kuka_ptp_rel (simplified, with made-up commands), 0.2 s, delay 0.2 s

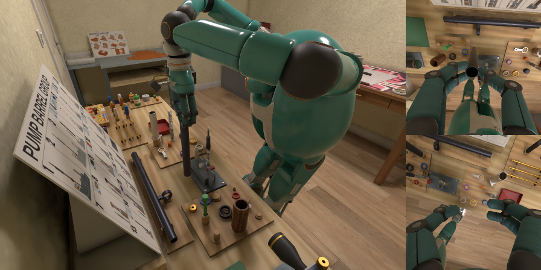R joints 127 66 -98 113 -70 67 -56, 445 -109 332, 20 15 -97, 58 -82 -1, 46, tips 0 -33 134, 12 30 130, -12 30 130. L joints 102 64 -70 97 -76 98 -17, 474 194 321, 0 1 -100, 27 -96 -1, 15, tips 0 16 145, 12 -16 146, -12 -15 146. Torso joints 475. Base. Camera 542 733 617, -19 -82 -54, -97 23 -1

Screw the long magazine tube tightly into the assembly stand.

R: PTP_REL {A1 -0.38, A2 -0.18, A3 -0.15, A4 -0.04, A5 -0.07, A6 -0.22, A7 -0.02}
R: GRIP(44.5)
R: SET_thumb({thumb_x 0.0, thumb_y -3.3, thumb_z -2.6})
R: SET_index({index_x 0.0, index_y 5.2, index_z 2.0})
R: SET_middle({middle_x 0.0, middle_y 5.2, middle_z 2.0})
L: PTP_REL {A1 0.16, A2 -2.87, A3 0.05, A4 3.56, A5 0.26, A6 -1.51, A7 5.74}
L: GRIP(0.5)
SET_torso({t1 1.3})
